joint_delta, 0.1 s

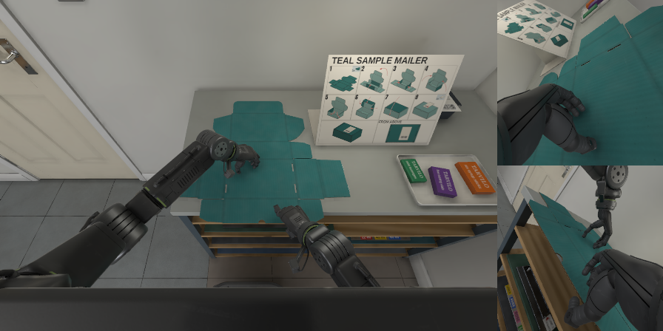R joints -28 23 -22 125 8 -41 1, 325 -102 9, 20 11 -97, 85 48 23, 25, tips 13 13 90, 14 65 91, 5 37 62, -9 33 55, -18 33 50. L joints 31 15 -46 79 47 -58 -25, 514 3 15, 0 0 -100, -49 87 0, 43, tips 10 -8 105, 19 -64 105, 3 -64 105, -10 -63 102, -23 -65 92. Torso joints 850. Base. Head 0 57. Camera 118 -2 647, 54 0 -84, 0 -100 0

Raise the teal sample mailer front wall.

R505505498497507500498501t500500500i500500500m500500500r500500500l500500500 L494500499486505513486505t500505501i500499500m500500500r500500500l500500500 T499 B500500500
